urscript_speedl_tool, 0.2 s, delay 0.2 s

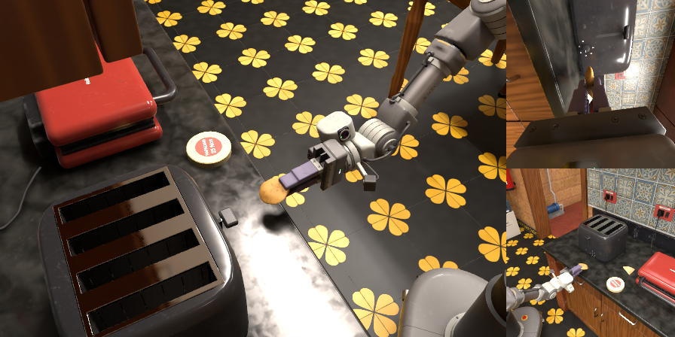R 63 699 574, -87 7 -50, -2 -99 -10, 14. Camera 758, 0 75 66, 100 0 0

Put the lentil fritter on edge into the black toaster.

speedl(in_tool([-0.035, 0.148, 0.051, 0.40, 0.36, -0.47]), a=5)
rq_move(226)
